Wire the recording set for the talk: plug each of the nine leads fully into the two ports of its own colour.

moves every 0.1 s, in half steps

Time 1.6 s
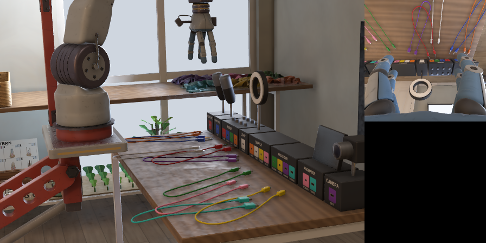C511 R517548750500600499472501596126t518426647i518574647m482574647r482426647e457443689

hold
B500505500
B500518500
B500535500
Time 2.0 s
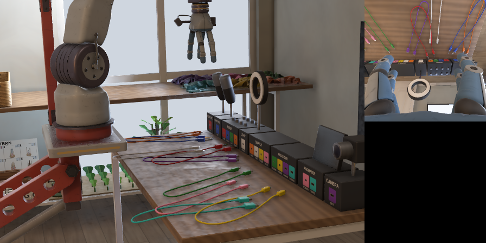C511 R516548753500600499472500596126t518426647i518574647m482574647r482426647e456443691

B500548500
B500552500
B500547500
B500533500
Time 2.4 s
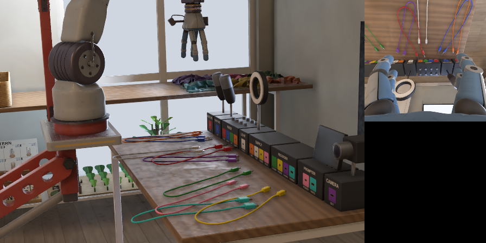C511 R510548773500600499472501596126t518426647i518574647m482574647r482426647e451443710

B500515500
hold
hold
hold
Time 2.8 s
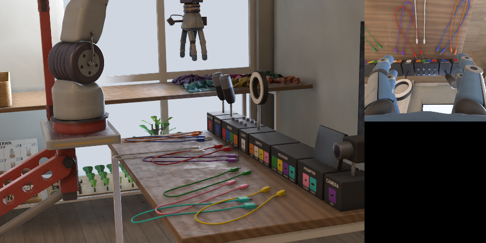C511 R510548774500600499472501596126t518426647i518574647m482574647r482426647e450443713

hold
hold
R500516506t500502500i500499500m500499500r500501500
R499532514t500505500i500495500m500495500r500505500
R500552520t500508500i500492500m500492500r500508500
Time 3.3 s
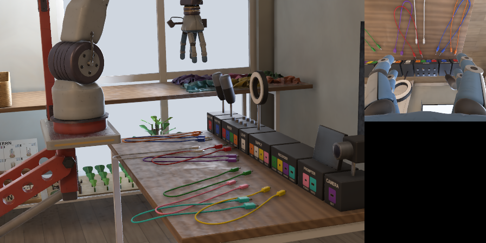C511 R510551775500600499472501596126t518428647i518572647m482572647r482428647e451444715

R500560524t500510500i500490500m500490500r500510500
R500568528500504500500t500510500i500489500m500489500r500511500
R498570530500508500500t500508500i500489500m500489500r500511500
R500570530500512500500t500506500i500489500m500489500r500511500
